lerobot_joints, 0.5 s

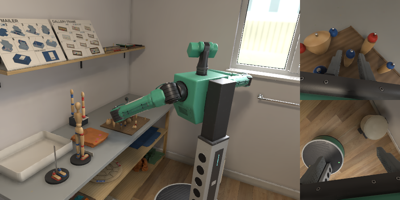R joints 21 86 -19 123 -92 94 -146, 420 -458 279, 0 0 -100, 0 -100 0, 110. L joints 53 34 -76 84 15 -38 59, 760 141 85, 78 -25 -57, -30 -96 1, 33. Torso joints 701. Base. Camera -912 1171 927, 74 -58 -34, -60 -80 6
{"right_j1.pos": 20.9, "right_j2.pos": 86.0, "right_j3.pos": -18.9, "right_j4.pos": 123.0, "right_j5.pos": -92.0, "right_j6.pos": 93.7, "right_j7.pos": -145.7, "right_grip.pos": 100, "left_j1.pos": 52.7, "left_j2.pos": 33.8, "left_j3.pos": -76.2, "left_j4.pos": 84.1, "left_j5.pos": 15.1, "left_j6.pos": -37.5, "left_j7.pos": 58.7, "left_grip.pos": 30, "t1.pos": 700.9, "forward.pos": 0.0, "left.pos": 0.0, "turn_left.pos": 0.0}

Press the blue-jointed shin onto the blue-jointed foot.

{"right_j1.pos": 20.9, "right_j2.pos": 86.0, "right_j3.pos": -18.9, "right_j4.pos": 123.0, "right_j5.pos": -92.1, "right_j6.pos": 93.7, "right_j7.pos": -145.7, "right_grip.pos": 100, "left_j1.pos": 53.5, "left_j2.pos": 32.5, "left_j3.pos": -77.4, "left_j4.pos": 81.3, "left_j5.pos": 15.1, "left_j6.pos": -36.1, "left_j7.pos": 59.2, "left_grip.pos": 30, "t1.pos": 701.4, "forward.pos": 0.0, "left.pos": 0.0, "turn_left.pos": 0.0}
